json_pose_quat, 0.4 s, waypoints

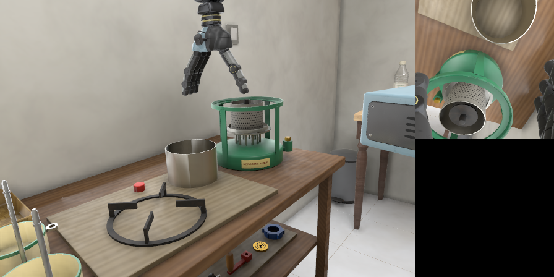R 698 207 273, 0 -1 -100, 81 58 -1, 152, tips 0 -92 176, 30 91 178, 0 91 178, -30 91 178. Camera -122 626 358, 88 -41 -26, -44 -90 -6
{"arm": {"position": [0.698, 0.207, 0.273], "rotation": [0.000, 0.456, 0.890, -0.004], "gripper": 0.152, "thumb": [0.000, -0.092, 0.176], "index": [0.030, 0.091, 0.178], "middle": [0.000, 0.091, 0.178], "ring": [-0.030, 0.091, 0.178]}}

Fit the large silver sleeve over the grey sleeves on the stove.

{"arm": {"position": [0.665, 0.315, 0.157], "rotation": [-0.003, 0.601, 0.799, -0.002], "index": [0.030, 0.090, 0.178], "middle": [0.000, 0.090, 0.178], "ring": [-0.030, 0.090, 0.178]}}
